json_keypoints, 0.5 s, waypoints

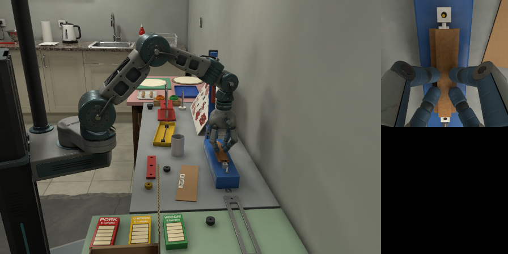R 556 -219 92, 0 0 -100, -40 92 0, 25, tips 0 -22 157, 22 0 158, 0 22 158, -22 0 158. Base. Camera -41 -1092 608, 43 82 -39, 89 -45 3
{"arm": {"points": [555.9, -219.0, 211.5, 564.8, -239.3, 91.4, 547.0, -197.9, 91.6], "thumb": [0.0, -22.0, 157.0], "index": [21.8, 0.0, 157.5], "middle": [0.0, 22.0, 157.9], "ring": [-21.5, 0.0, 157.9]}, "base": [0.0, 0.0, 0.000]}

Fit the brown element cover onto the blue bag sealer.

{"arm": {"points": [555.9, -219.0, 199.5, 562.0, -232.4, 79.5, 549.8, -204.8, 79.6], "thumb": [0.0, -14.1, 153.7], "index": [8.9, 0.0, 151.9], "middle": [0.0, 8.0, 151.2], "ring": [-7.6, 0.0, 151.2]}, "base": [0.3, 0.0, -0.001]}
